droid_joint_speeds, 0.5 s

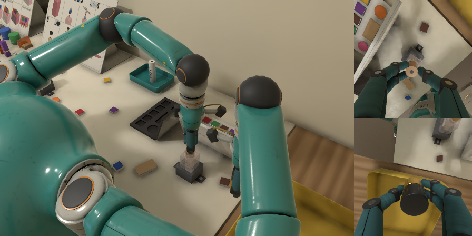R joints -43 102 103 121 -62 106 -162, 332 -375 176, -1 0 -100, 91 42 0, 31, tips 0 -24 145, 12 23 146, -12 24 146. L joints 146 15 -81 80 -67 87 -40, 373 -186 121, 0 0 -100, -71 -70 0, 16, tips 0 16 145, 12 -16 147, -12 -17 146. Torso joints 329. Base. Camera -45 -587 731, 51 55 -66, 73 -68 -1

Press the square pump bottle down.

[0.00, 0.00, -0.01, 0.00, 0.00, -0.01, 0.00, 0.87, 0.000, 0.000, 0.000, 0.000, 0.000, 0.000, 0.000, 0.000, 0.000, -0.02, -0.01, -0.06, 0.03, -0.01, -0.07, 0.01, 0.99, 0.000, 0.000, 0.000, 0.000, -0.002, 0.000, 0.000, 0.000, 0.000, 0.002, 0.000, 0.000, 0.000]
